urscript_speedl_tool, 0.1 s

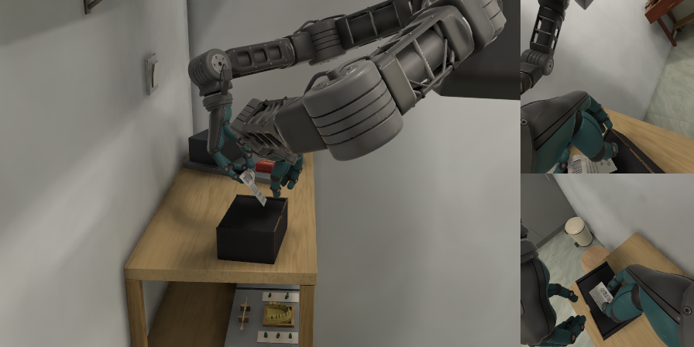R -25 433 1214, 76 64 -9, -62 67 -40, 1, tips 17 51 121, 21 88 126, 4 46 123, -12 66 122. L 43 469 1165, -9 96 28, -58 17 -80, 26, tips 15 -26 124, 21 -67 126, 4 -67 125, -12 -68 121. Base. Camera 1473, 0 35 94, 100 1 0

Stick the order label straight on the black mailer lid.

speedl(in_tool([-0.011, -0.005, 0.023, 0.06, -0.06, -0.33]), a=5) # right
rq_move(251) # right
set_thumb([0.000, 0.000, 0.000]) # right
set_index([0.000, 0.000, 0.000]) # right
set_middle([0.000, 0.000, 0.000]) # right
set_ring([0.000, 0.000, 0.000]) # right
speedl(in_tool([0.000, 0.000, 0.000, 0.00, 0.00, 0.00]), a=5) # left
rq_move(186) # left
set_thumb([0.000, 0.000, 0.000]) # left
set_index([0.000, 0.000, 0.000]) # left
set_middle([0.000, 0.000, 0.000]) # left
set_ring([0.000, 0.000, 0.000]) # left
set_base([0.000, 0.000, 0.00])
